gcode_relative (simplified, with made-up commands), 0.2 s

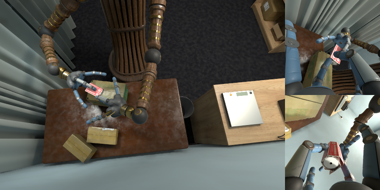R 667 -223 370, 52 84 -14, 12 9 99, 42, tips 0 -32 178, 115 0 177, 0 30 177, -116 0 177. L 745 -181 418, -49 -79 -37, -19 -32 93, 15, tips 0 17 179, 143 0 160, 0 -17 178, -146 0 157. Camera 995 40 1267, -28 3 -96, 10 99 0

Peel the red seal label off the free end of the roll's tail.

T1 G91 G1 X0.0 Y0.0 Z0.0 A0.0 B0.0 C0.0 S27.1
T2 G91 G1 X-5.7 Y-12.0 Z-1.8 A0.5 B0.5 C0.4 S15.1
